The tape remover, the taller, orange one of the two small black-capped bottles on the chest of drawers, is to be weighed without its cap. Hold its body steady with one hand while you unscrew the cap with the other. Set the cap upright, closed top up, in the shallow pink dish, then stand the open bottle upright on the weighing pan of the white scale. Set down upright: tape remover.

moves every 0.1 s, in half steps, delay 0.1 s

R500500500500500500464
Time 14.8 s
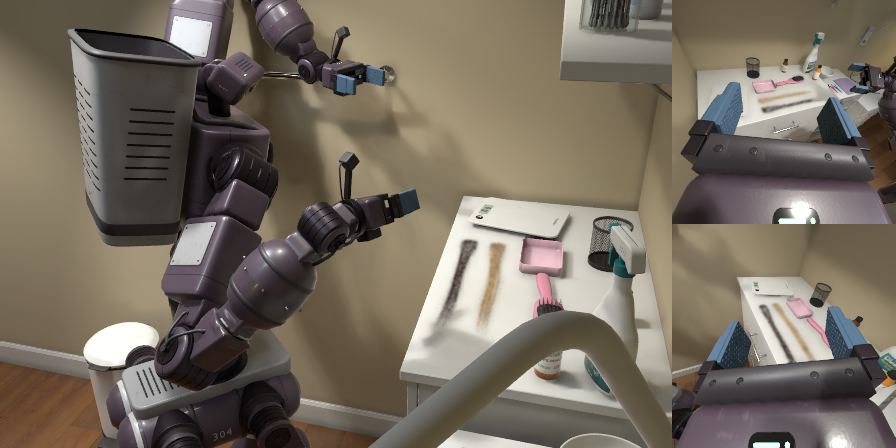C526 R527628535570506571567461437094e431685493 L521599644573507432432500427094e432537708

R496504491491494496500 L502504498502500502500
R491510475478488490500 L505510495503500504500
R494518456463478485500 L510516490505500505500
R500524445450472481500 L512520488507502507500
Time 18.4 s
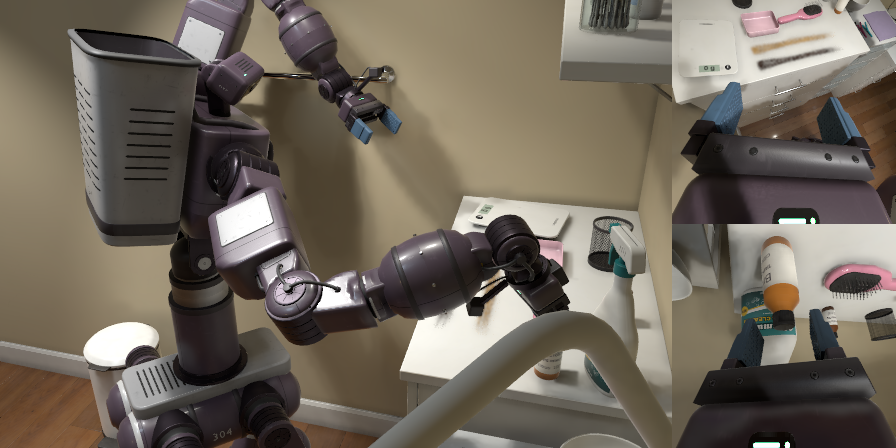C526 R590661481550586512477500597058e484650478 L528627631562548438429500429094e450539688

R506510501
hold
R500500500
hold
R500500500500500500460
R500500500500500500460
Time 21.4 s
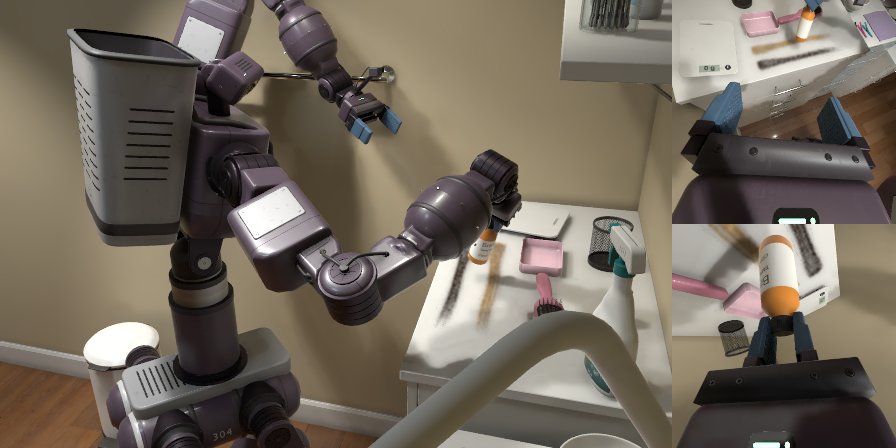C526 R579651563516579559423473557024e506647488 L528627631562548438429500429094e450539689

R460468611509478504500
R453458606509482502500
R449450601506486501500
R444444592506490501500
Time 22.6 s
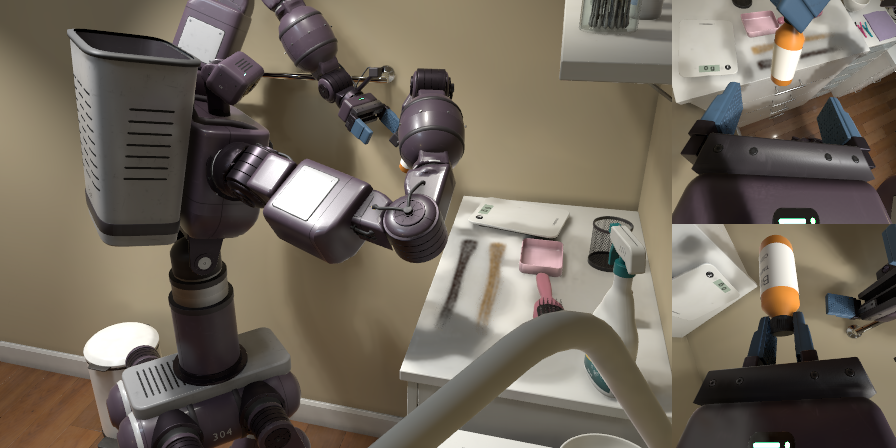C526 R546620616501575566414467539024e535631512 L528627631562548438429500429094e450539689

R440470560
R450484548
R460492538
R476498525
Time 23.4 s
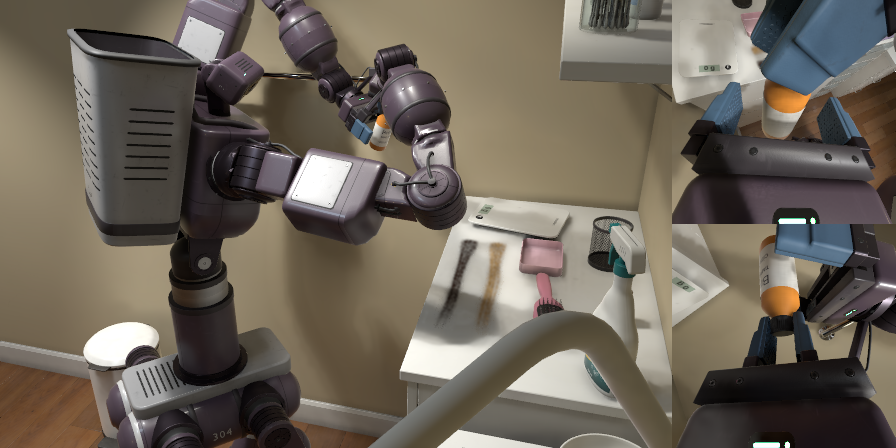C526 R531613632501574567414466538024e546625529 L528627631562548438429499429094e450539689

Re497492492
Re490470479
Re482448467
Re477440464
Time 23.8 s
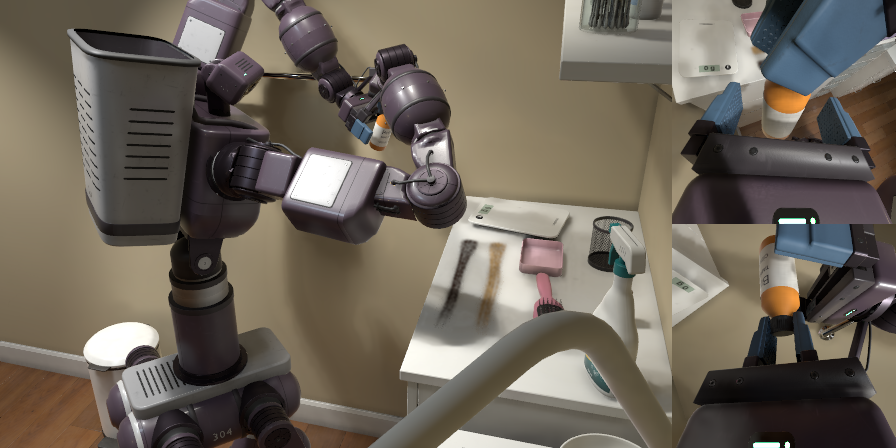C526 R531613632501574567414466538024e545623528 L528627631562548438429499429094e450539689

Re475442466
Re475442472
Re475446476
Re476450480
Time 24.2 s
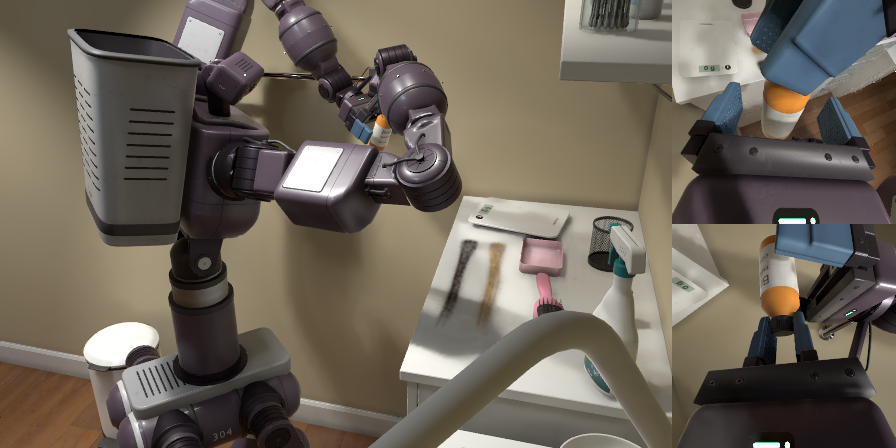C526 R531613632501574567414466538024e540611521 L528627631562548438429500429094e450539689

Re479456484
Re479458488
Re479458488
Re480458491
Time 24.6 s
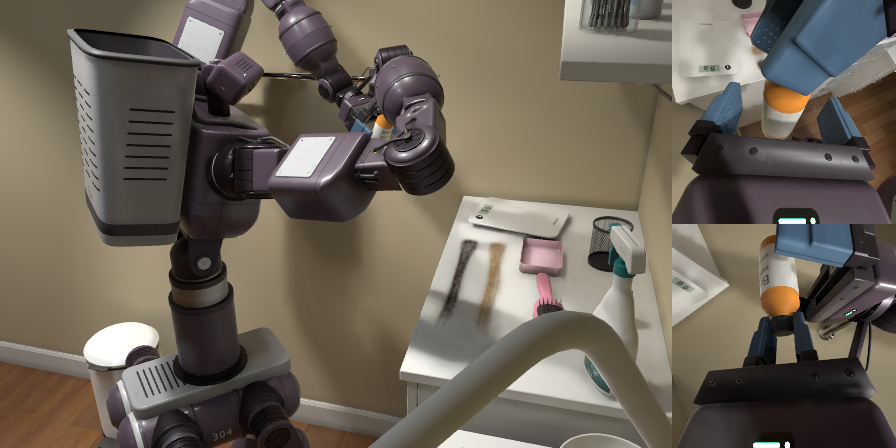C526 R531613632501574567414466538024e536602518 L528627631562548438429499429094e450539689

Re482466491 Le500500498
Re480466493
Re485472495
Re483470495
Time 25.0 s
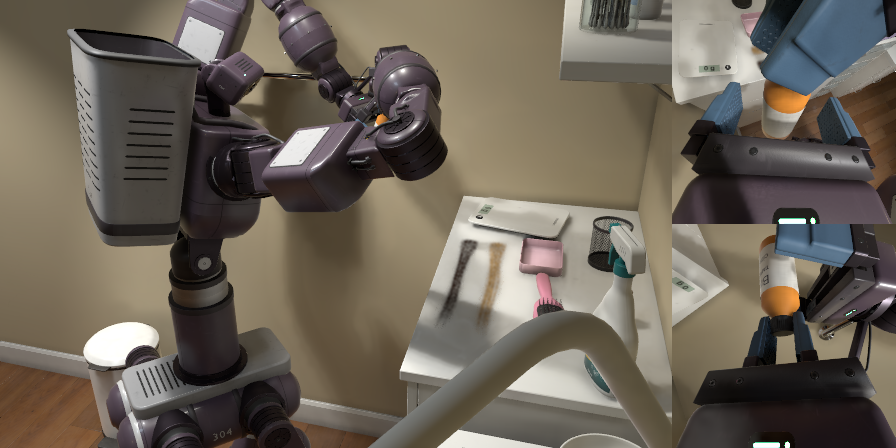C526 R531613632501574567414466538024e532594516 L528627631562548438429500429094e450539689

Re483470497
Re486474499
Re487478498
R500500498
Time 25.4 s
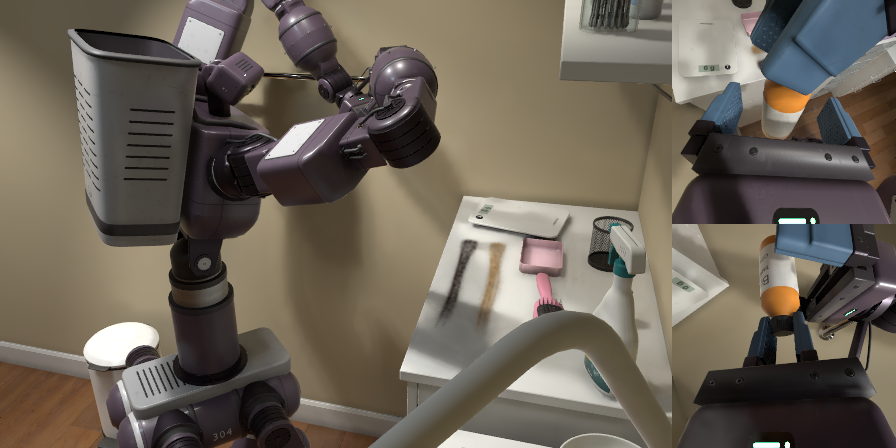C526 R531613632501574567414466538024e529589515 L528627631562548438429499429094e450539689

hold
hold
hold
hold
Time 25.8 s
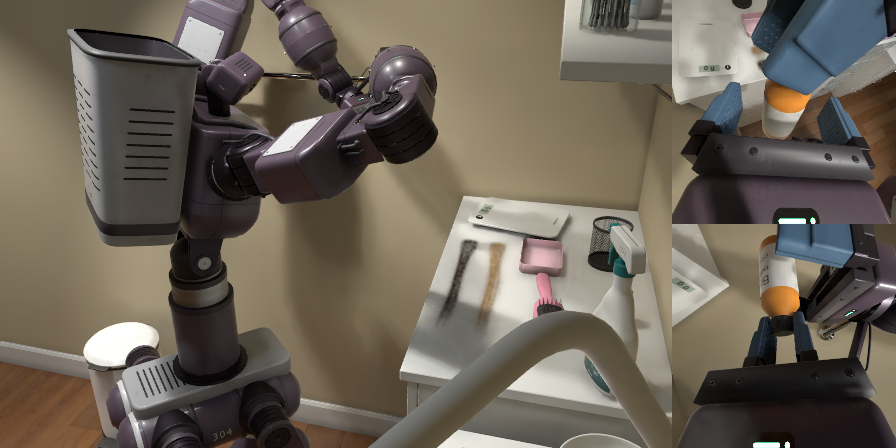C526 R531613632501574567414466538024e528587515 L528627631562548438429499429094e450539689

L502500500500500500460
L504502499500500500460
L504502499500500500460
hold
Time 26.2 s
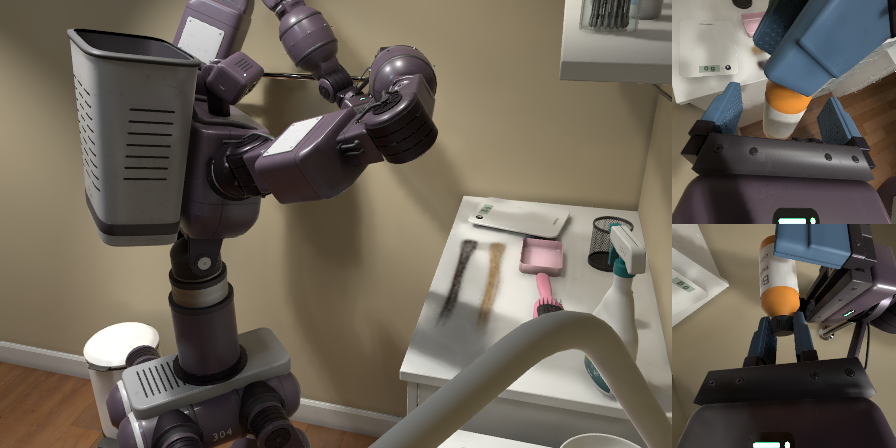C526 R531613632501574567414466538024e528587515 L529627631562548438429500429094e451539689

L498500500500500500460
L498500500500500500460
L500500500500500500460
L502500500500500500460
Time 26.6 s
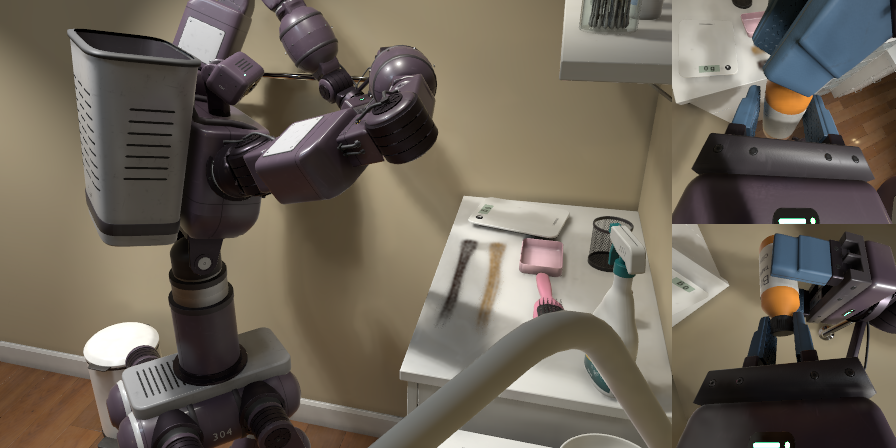C526 R531613632501574567414466538024e528587515 L529627631562548438429500429054e451539689

L500500500500500500460
L500500500500500500490
L500500500500500500490
L500500500500500500490
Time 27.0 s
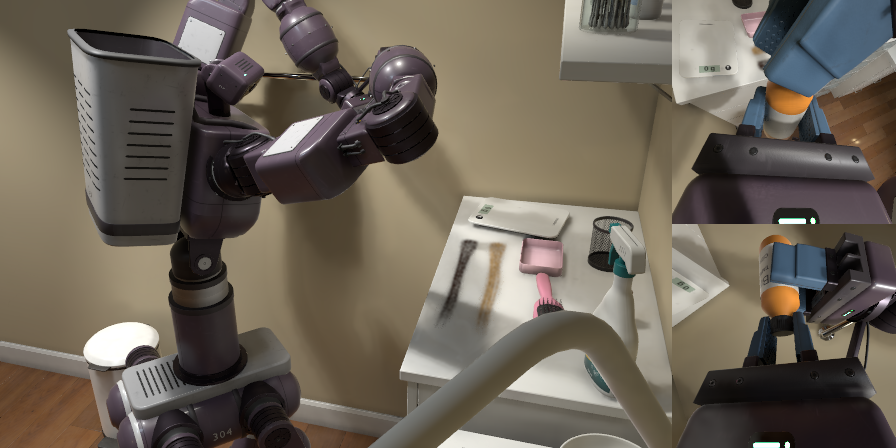C526 R531613632501574567414466538024e528587515 L529627631562548438429500429041e451539688

hold
hold
R500500500500500500516
hold
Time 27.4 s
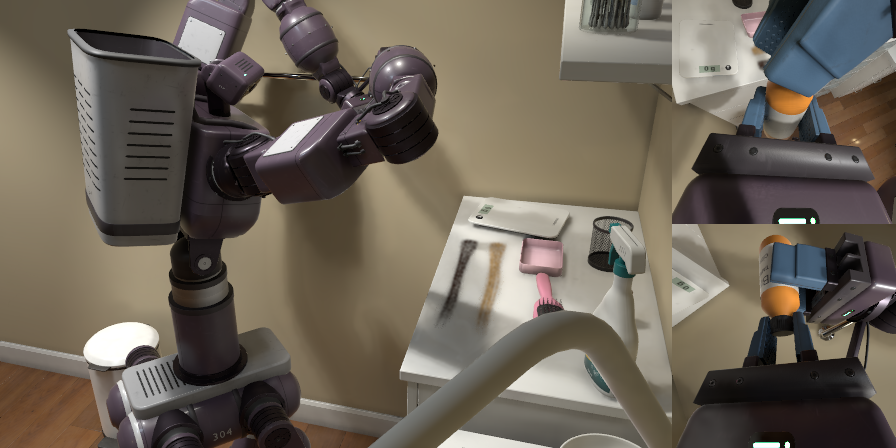C526 R531613632501574567414466538024e528587515 L529627631562548438429500429041e451539688

hold
hold
hold
hold
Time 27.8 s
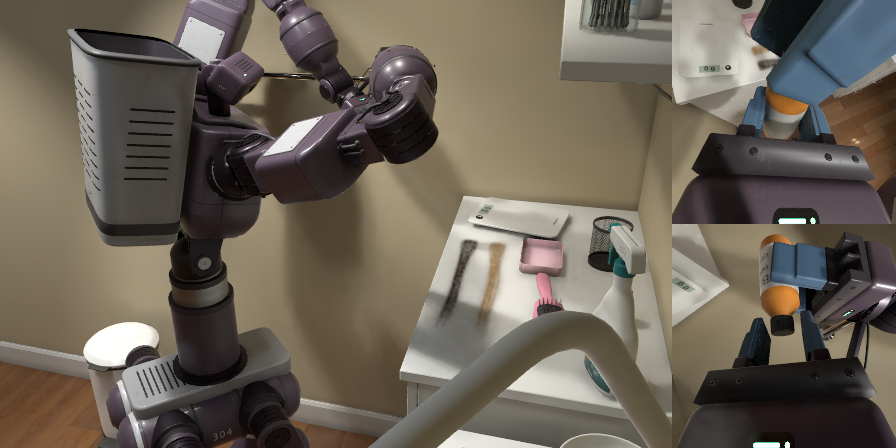C526 R531613632501574567414466538040e528587515 L529627631562548438429500429041e451539688

R500500498494496503500
R497502496481492508500
R497502496472488511500
R495502497466488514500
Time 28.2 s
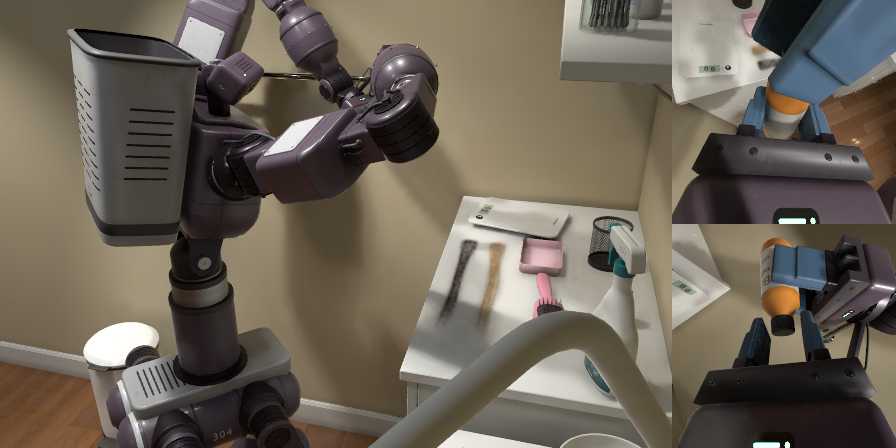C526 R531613631497577563414466538040e529587517 L529627631562548438429500429040e451539688

R497502492464486515500
R497502492464486515500
R497500492466486514500
R497500494468488514500
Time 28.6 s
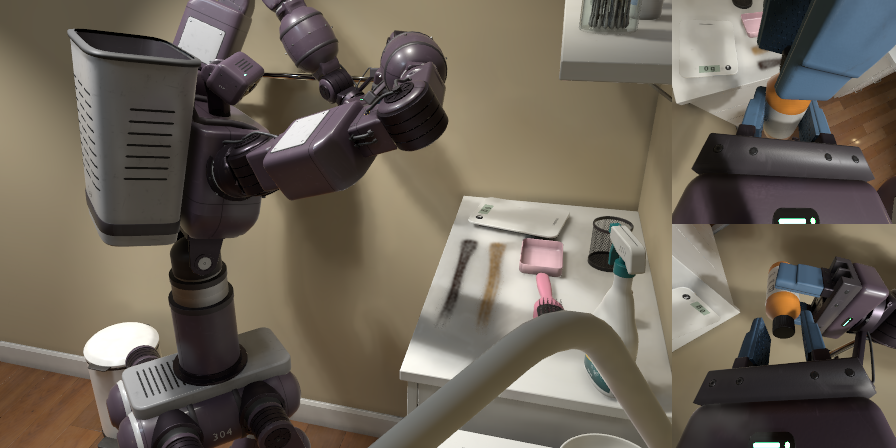C526 R530613630484589542414466538040e534585525 L529627631562548438429500429040e451539688

R497500494469512518500
R497502496470558524500e497478519
R500500498470594526500
R500498498471608528500
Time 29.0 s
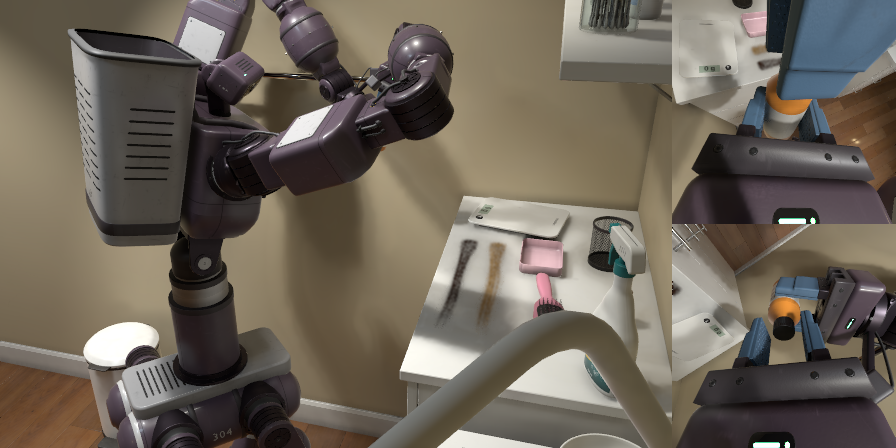C526 R530614629474593525424464555040e536582532 L529627631562548438429500429040e451539688

R500500500471608528500
R500502500469608528500e488478500
R500500500469608528500
R500498500471608528500
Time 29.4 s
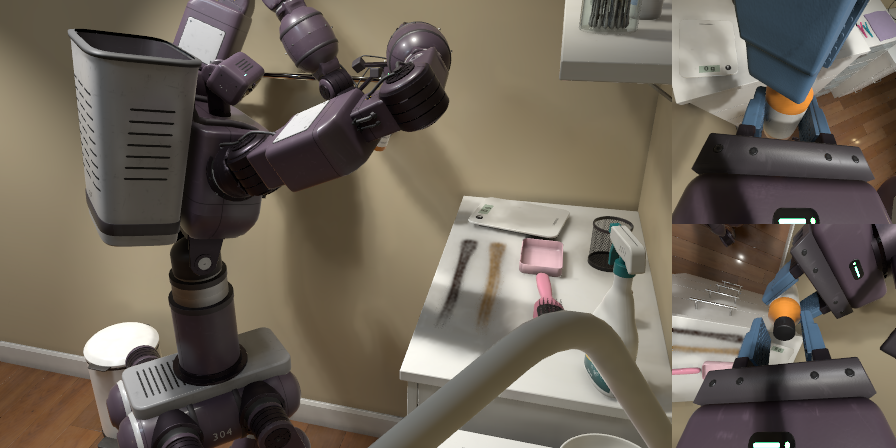C526 R530614629474593525490472595040e534578532 L529627631562548438429500429040e451539688

R500500500471608528500e486478499
R502502500471610528500
R500500500475586521500
R498498500488546510500
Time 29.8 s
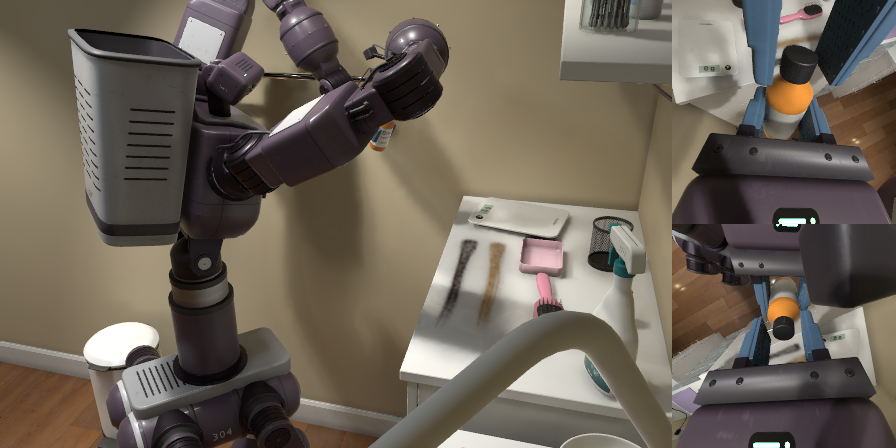C526 R530614629474593525563497578040e531574532 L529627631562548438429500429040e451539688

hold
hold
hold
R500500500500500500461
